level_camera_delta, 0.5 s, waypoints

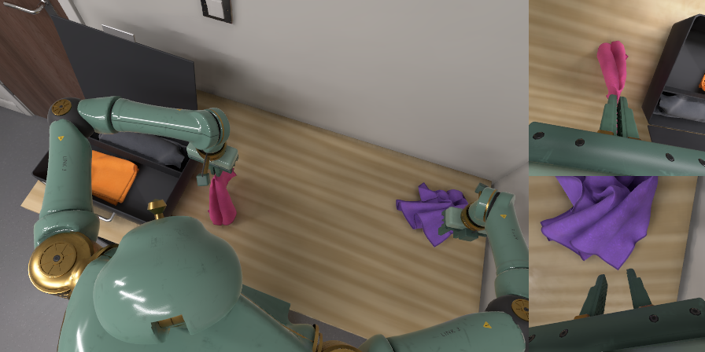R 533 951 265, 0 100 -1, 98 0 -20, 31. L -109 830 392, -2 100 1, -93 -2 37, 3. Base. Camera 1838, 2 91 41, 100 -2 0

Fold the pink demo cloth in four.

R500500500 L541551494503500507497 B500500500
